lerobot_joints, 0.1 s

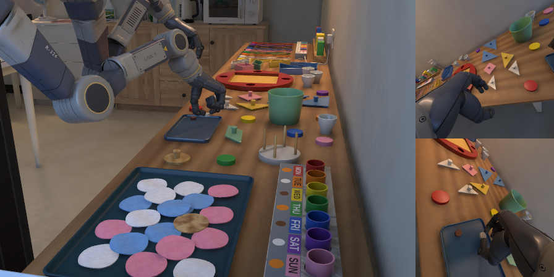R joints -52 45 -20 57 -4 -67 30, 385 308 26, 0 0 -100, 75 66 0, 4, tips 17 32 106, 18 60 108, 7 43 69, -10 41 61, -21 40 55. L joints 96 32 -23 107 43 -106 -30, 260 553 142, 0 0 -100, -94 -34 0, 45, tips 16 -17 124, 24 -77 126, 6 -77 125, -10 -41 66, -21 -39 59. Torso joints 545. Base. Camera 621 -814 384, -19 92 -35, 98 21 -1
{"right_j1.pos": -52.4, "right_j2.pos": 45.4, "right_j3.pos": -19.6, "right_j4.pos": 56.9, "right_j5.pos": -3.8, "right_j6.pos": -67.3, "right_j7.pos": 29.8, "right_grip.pos": 5, "right_thumb_x.pos": 17.5, "right_thumb_y.pos": 32.0, "right_thumb_z.pos": 106.1, "right_index_x.pos": 18.1, "right_index_y.pos": 59.6, "right_index_z.pos": 107.7, "right_middle_x.pos": 6.8, "right_middle_y.pos": 43.3, "right_middle_z.pos": 68.8, "right_ring_x.pos": -10.2, "right_ring_y.pos": 40.9, "right_ring_z.pos": 61.2, "right_little_x.pos": -21.5, "right_little_y.pos": 40.1, "right_little_z.pos": 55.5, "left_j1.pos": 96.3, "left_j2.pos": 32.0, "left_j3.pos": -22.8, "left_j4.pos": 107.1, "left_j5.pos": 43.1, "left_j6.pos": -105.5, "left_j7.pos": -30.3, "left_grip.pos": 47, "left_thumb_x.pos": 15.5, "left_thumb_y.pos": -17.0, "left_thumb_z.pos": 124.3, "left_index_x.pos": 24.0, "left_index_y.pos": -76.8, "left_index_z.pos": 125.7, "left_middle_x.pos": 6.2, "left_middle_y.pos": -76.6, "left_middle_z.pos": 125.2, "left_ring_x.pos": -9.8, "left_ring_y.pos": -40.6, "left_ring_z.pos": 65.7, "left_little_x.pos": -21.3, "left_little_y.pos": -39.0, "left_little_z.pos": 59.2, "t1.pos": 545.5, "forward.pos": 0.0, "left.pos": 0.0, "turn_left.pos": 0.0}

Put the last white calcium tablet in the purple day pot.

{"right_j1.pos": -49.2, "right_j2.pos": 42.6, "right_j3.pos": -18.6, "right_j4.pos": 65.1, "right_j5.pos": -7.0, "right_j6.pos": -74.3, "right_j7.pos": 32.9, "right_grip.pos": 1, "right_thumb_x.pos": 17.5, "right_thumb_y.pos": 34.0, "right_thumb_z.pos": 105.1, "right_index_x.pos": 18.2, "right_index_y.pos": 56.8, "right_index_z.pos": 106.3, "right_middle_x.pos": 6.7, "right_middle_y.pos": 43.3, "right_middle_z.pos": 68.4, "right_ring_x.pos": -10.5, "right_ring_y.pos": 41.3, "right_ring_z.pos": 61.1, "right_little_x.pos": -21.3, "right_little_y.pos": 40.3, "right_little_z.pos": 55.4, "left_j1.pos": 96.3, "left_j2.pos": 32.0, "left_j3.pos": -22.8, "left_j4.pos": 107.2, "left_j5.pos": 43.0, "left_j6.pos": -105.6, "left_j7.pos": -30.2, "left_grip.pos": 46, "left_thumb_x.pos": 15.6, "left_thumb_y.pos": -17.3, "left_thumb_z.pos": 124.3, "left_index_x.pos": 24.0, "left_index_y.pos": -76.8, "left_index_z.pos": 125.7, "left_middle_x.pos": 6.2, "left_middle_y.pos": -76.6, "left_middle_z.pos": 125.1, "left_ring_x.pos": -9.9, "left_ring_y.pos": -40.6, "left_ring_z.pos": 65.0, "left_little_x.pos": -21.0, "left_little_y.pos": -38.9, "left_little_z.pos": 58.6, "t1.pos": 545.4, "forward.pos": -0.1, "left.pos": 0.2, "turn_left.pos": 0.0}
